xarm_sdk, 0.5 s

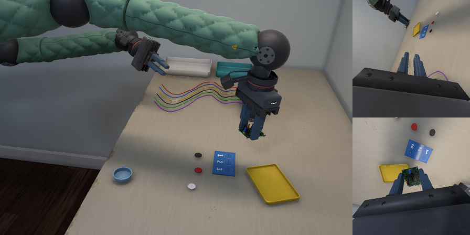R 774 -890 128, -6 5 -100, 38 93 3, 39. L 838 -513 162, -4 -96 -26, -37 26 -89, 14. Camera 162 -1219 569, 62 59 -52, 69 -72 1
right.set_servo_cartesian([774.0, -889.5, 128.1, 178.5, -4.4, 157.9])
right.set_gripper_position(300)
left.set_servo_cartesian([837.8, -513.1, 161.5, -106.3, -21.4, -176.5])
left.set_gripper_position(112)

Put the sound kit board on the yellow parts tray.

right.set_servo_cartesian([762.8, -963.5, 60.3, 180.0, 3.3, 147.9])
right.set_gripper_position(223)
left.set_servo_cartesian([838.1, -513.0, 161.4, -106.3, -21.4, -176.5])
